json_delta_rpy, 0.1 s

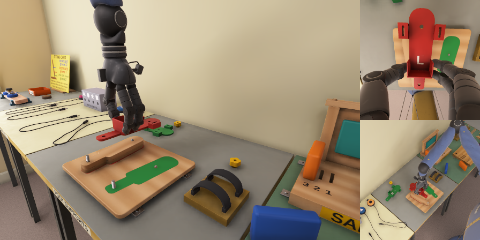R 647 -198 913, 2 -1 -100, -37 -93 0, 52, tips 0 -38 176, 15 36 178, -15 37 178. Camera 204 -547 1112, 88 34 -34, 36 -93 0

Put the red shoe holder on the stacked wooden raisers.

{"arm": {"position": {"x": -8.3, "y": 8.0, "z": -2.5}, "rotation": {"roll": 0.4, "pitch": 0.0, "yaw": 1.6}, "grip": 0.24}}
